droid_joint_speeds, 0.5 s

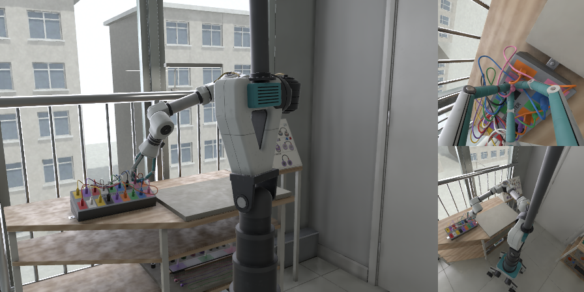R joints 99 30 -112 96 -119 54 95, 659 -30 111, 54 12 -83, -82 28 -50, 7, tips 0 -7 198, 13 8 199, -6 3 199. Torso joints 346. Base. Camera -628 870 533, 65 -74 -18, -75 -66 -1

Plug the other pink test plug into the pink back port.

[-0.04, -0.01, -0.01, -0.04, -0.02, -0.03, -0.01, 0.95, 0.000, 0.000, 0.000, 0.000, 0.000, 0.000, 0.000, 0.000, 0.000, -0.002, 0.000, 0.000, 0.000]
